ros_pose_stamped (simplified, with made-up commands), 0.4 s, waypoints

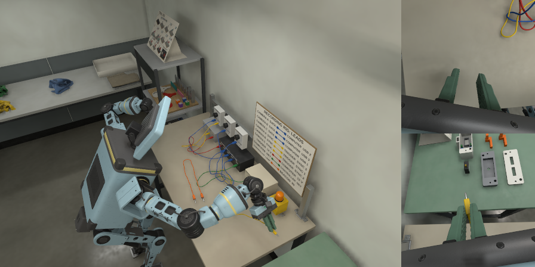R 541 -681 239, 11 -63 -77, -99 -16 -1, 9. L 384 380 146, 33 -9 -94, -25 -97 0, 31. Base. Camera 17 -1162 1310, 31 71 -63, 90 -43 -4
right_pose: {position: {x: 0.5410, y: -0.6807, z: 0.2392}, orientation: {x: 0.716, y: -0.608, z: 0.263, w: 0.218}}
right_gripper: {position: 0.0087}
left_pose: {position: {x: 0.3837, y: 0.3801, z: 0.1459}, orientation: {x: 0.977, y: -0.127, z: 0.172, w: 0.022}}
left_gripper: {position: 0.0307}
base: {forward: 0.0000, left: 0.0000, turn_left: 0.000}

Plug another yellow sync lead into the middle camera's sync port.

right_pose: {position: {x: 0.5411, y: -0.6806, z: 0.2393}, orientation: {x: 0.716, y: -0.608, z: 0.263, w: 0.218}}
right_gripper: {position: 0.0002}
left_pose: {position: {x: 0.3836, y: 0.3800, z: 0.1459}, orientation: {x: 0.977, y: -0.127, z: 0.172, w: 0.023}}
base: {forward: 0.0000, left: -0.0003, turn_left: 0.000}
